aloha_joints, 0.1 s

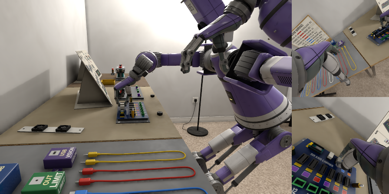R joints 122 30 -88 106 -130 82 -101, 578 -33 38, 1 0 -100, 100 0 1, 5, tips 16 33 124, 16 60 125, 6 45 63, -10 43 56. L joints 148 97 -61 127 100 -100 31, 347 368 260, 0 0 -100, -100 0 0, 96, tips 15 12 123, 21 -106 124, 4 -106 125, -13 -107 122. Torso joints 280. Base. Camera 567 865 317, -11 -96 -26, -99 11 1
[2.586, 1.693, -1.073, 2.219, 1.749, -1.752, 0.547, 1.00, 0.015, 0.012, 0.123, 0.021, -0.106, 0.124, 0.004, -0.106, 0.125, -0.013, -0.107, 0.122, 2.126, 0.518, -1.543, 1.853, -2.269, 1.433, -1.761, 0.05, 0.016, 0.033, 0.124, 0.016, 0.060, 0.125, 0.006, 0.045, 0.063, -0.010, 0.043, 0.056, 0.280, 0.000, 0.000, 0.000]

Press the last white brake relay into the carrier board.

[2.586, 1.692, -1.072, 2.218, 1.749, -1.753, 0.548, 1.00, 0.015, 0.012, 0.123, 0.021, -0.106, 0.124, 0.004, -0.106, 0.125, -0.013, -0.107, 0.122, 2.129, 0.513, -1.545, 1.848, -2.260, 1.441, -1.765, 0.00, 0.018, 0.061, 0.113, 0.021, 0.033, 0.113, 0.006, 0.045, 0.063, -0.010, 0.043, 0.056, 0.280, 0.000, 0.000, 0.000]
